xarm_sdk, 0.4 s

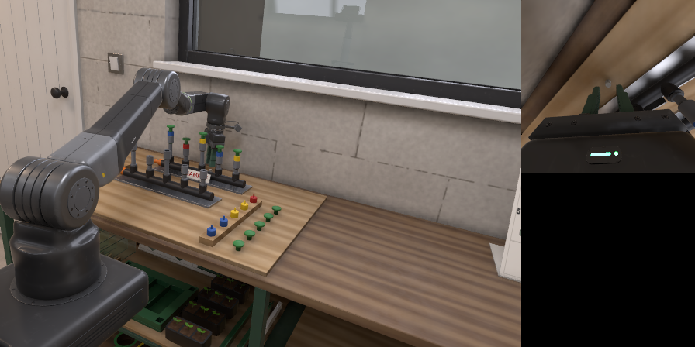R 806 118 54, -7 5 -100, -65 -76 0, 30. Base. Camera -348 -562 508, 87 36 -34, 41 -91 10
arm.set_servo_cartesian([806.1, 117.8, 54.0, 179.9, 4.9, -40.4])
arm.set_gripper_position(228)
base.move(0.0, 0.0, 0.0)

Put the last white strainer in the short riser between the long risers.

arm.set_servo_cartesian([806.3, 116.8, 32.5, 180.0, 4.9, -40.4])
